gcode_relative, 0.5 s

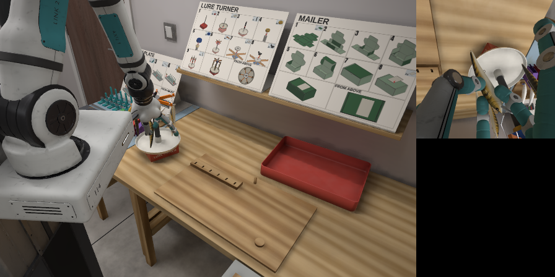R 146 412 1015, -5 33 -94, -14 93 33, 20, tips 0 -14 144, 93 -30 143, 15 13 146, -16 14 146, -93 -30 143. Base. Camera 420 -452 1561, -6 83 -56, 100 7 -1

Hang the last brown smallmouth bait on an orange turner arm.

G91 G1 X0.4 Y0.5 Z-1.3 A0.7 B-0.1 C0.0 S5.5
